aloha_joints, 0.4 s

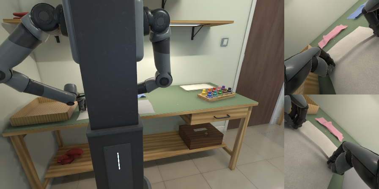R joints 8 17 -74 90 -27 -65 82, 369 50 22, 2 0 -100, 99 10 2, 0, tips 15 40 121, 23 46 123, 6 46 124, -13 48 120. L joints -10 57 -52 106 -22 -35 82, 379 241 20, 2 -2 -100, -100 7 -2, 0, tips 16 -52 119, 25 -58 123, 6 -58 122, -13 -57 121. Torso joints 810. Base. Camera -621 -20 489, 92 -17 -36, -19 -98 -2
[-0.177, 0.986, -0.915, 1.842, -0.381, -0.613, 1.431, 0.00, 0.016, -0.052, 0.119, 0.025, -0.058, 0.123, 0.006, -0.058, 0.122, -0.013, -0.057, 0.121, 0.133, 0.305, -1.300, 1.567, -0.479, -1.134, 1.438, 0.00, 0.015, 0.040, 0.121, 0.023, 0.046, 0.123, 0.006, 0.046, 0.124, -0.013, 0.048, 0.120, 0.810, 0.000, 0.000, 0.000]

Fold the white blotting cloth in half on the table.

[-0.179, 0.998, -0.912, 1.866, -0.365, -0.625, 1.420, 0.00, 0.017, -0.042, 0.124, 0.025, -0.058, 0.124, 0.006, -0.059, 0.124, -0.013, -0.053, 0.121, 0.130, 0.307, -1.293, 1.587, -0.474, -1.146, 1.422, 0.00, 0.020, 0.061, 0.112, 0.022, 0.031, 0.116, 0.006, 0.039, 0.120, -0.012, 0.048, 0.120, 0.811, 0.000, 0.000, 0.000]
